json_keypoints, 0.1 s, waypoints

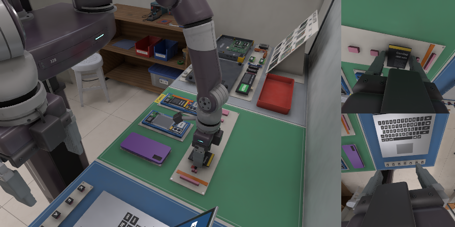R 299 -286 1066, 0 0 -100, 0 -100 0, 94. L 491 46 826, 0 0 -100, -10 -99 0, 68. Base. Camera 550 -417 1362, -27 73 -63, 93 37 2
{"right": {"points": [299.3, -286.4, 1185.6, 299.1, -229.2, 1065.7, 299.1, -343.2, 1065.5]}, "left": {"points": [491.1, 45.7, 946.0, 486.7, 2.2, 825.8, 495.7, 90.1, 826.2]}, "base": [0.0, 0.0, 0.000]}

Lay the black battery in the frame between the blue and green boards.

{"right": {"points": [299.1, -286.2, 1185.7, 299.0, -229.1, 1065.7, 299.0, -343.1, 1065.6]}, "left": {"points": [490.5, 45.8, 946.1, 487.0, 9.6, 826.0, 494.6, 82.6, 826.2]}, "base": [0.3, -0.7, -0.001]}
